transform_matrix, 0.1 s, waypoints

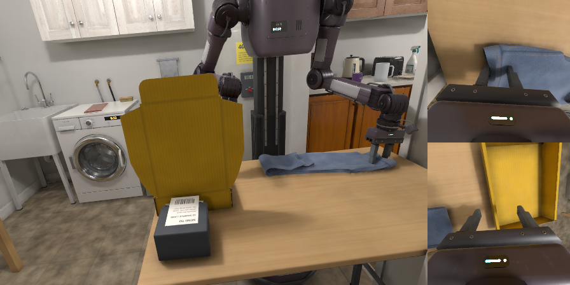R 338 -311 123, 23 -24 -94, -9 -97 23, 81. L 373 262 15, 0 -10 -99, -1 -99 10, 38. Base. Camera 1115 -391 436, -93 7 -35, 10 99 -8
right matrix: 0.968 -0.088 0.234 0.338 -0.030 -0.970 -0.241 -0.311 0.248 0.226 -0.942 0.123; gripper: 0.081
left matrix: 1.000 -0.012 -0.001 0.373 -0.012 -0.995 -0.100 0.262 0.000 0.100 -0.995 0.015; gripper: 0.038
base: 0.000 0.000 0.000

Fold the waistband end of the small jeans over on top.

right matrix: 0.970 -0.080 0.231 0.339 -0.024 -0.972 -0.236 -0.311 0.243 0.223 -0.944 0.123
left matrix: 1.000 -0.014 -0.004 0.370 -0.015 -0.995 -0.101 0.259 -0.002 0.101 -0.995 0.013; gripper: 0.034
